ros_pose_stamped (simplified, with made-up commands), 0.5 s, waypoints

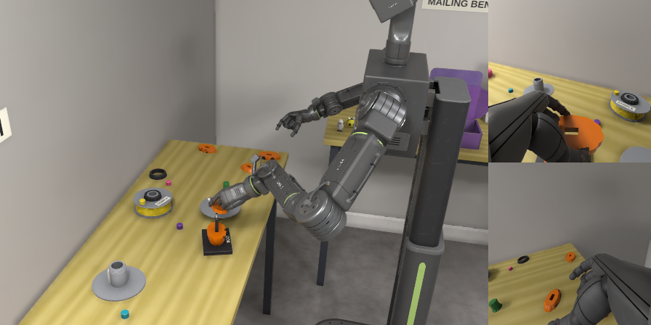R 407 -348 160, 42 64 -64, 83 -55 0, 44, tips 12 0 104, 13 78 105, 5 36 62, -9 34 55, -18 33 50. L 498 179 141, 47 -47 -75, -71 -71 0, 36, tips 13 -9 105, 13 -78 106, 5 -38 53, -8 -36 47, -18 -34 43. Base. Camera 95 1517 1000, 22 -86 -46, -97 -25 2
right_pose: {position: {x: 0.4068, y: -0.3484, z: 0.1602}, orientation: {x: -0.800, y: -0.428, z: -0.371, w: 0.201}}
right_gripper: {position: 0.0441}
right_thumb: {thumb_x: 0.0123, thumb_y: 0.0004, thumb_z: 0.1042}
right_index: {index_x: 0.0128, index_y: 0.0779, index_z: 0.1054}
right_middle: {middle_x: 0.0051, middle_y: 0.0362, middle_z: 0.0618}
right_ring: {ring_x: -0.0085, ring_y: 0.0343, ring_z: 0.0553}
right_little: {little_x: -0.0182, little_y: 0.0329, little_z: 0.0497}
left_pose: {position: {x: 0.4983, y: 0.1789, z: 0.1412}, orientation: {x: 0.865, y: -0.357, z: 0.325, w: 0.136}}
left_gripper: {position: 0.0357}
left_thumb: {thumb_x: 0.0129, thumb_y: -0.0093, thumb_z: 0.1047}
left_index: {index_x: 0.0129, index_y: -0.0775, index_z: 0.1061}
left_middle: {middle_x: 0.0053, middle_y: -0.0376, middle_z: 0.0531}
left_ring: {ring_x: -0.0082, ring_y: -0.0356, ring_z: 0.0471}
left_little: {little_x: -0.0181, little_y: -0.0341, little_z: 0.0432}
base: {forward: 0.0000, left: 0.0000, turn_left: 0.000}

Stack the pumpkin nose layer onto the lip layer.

right_pose: {position: {x: 0.4063, y: -0.3484, z: 0.1604}, orientation: {x: -0.799, y: -0.428, z: -0.371, w: 0.200}}
right_thumb: {thumb_x: 0.0122, thumb_y: 0.0005, thumb_z: 0.1042}
right_index: {index_x: 0.0129, index_y: 0.0781, index_z: 0.1054}
right_middle: {middle_x: 0.0051, middle_y: 0.0362, middle_z: 0.0619}
right_little: {little_x: -0.0174, little_y: 0.0329, little_z: 0.0496}
left_pose: {position: {x: 0.5056, y: 0.1986, z: 0.1314}, orientation: {x: 0.859, y: -0.381, z: 0.307, w: 0.149}}
left_gripper: {position: 0.0201}
left_thumb: {thumb_x: 0.0126, thumb_y: -0.0182, thumb_z: 0.1035}
left_index: {index_x: 0.0133, index_y: -0.0685, index_z: 0.1069}
left_ring: {ring_x: -0.0083, ring_y: -0.0357, ring_z: 0.0468}
left_little: {little_x: -0.0178, little_y: -0.0341, little_z: 0.0433}
base: {forward: 0.0001, left: -0.0003, turn_left: 0.000}
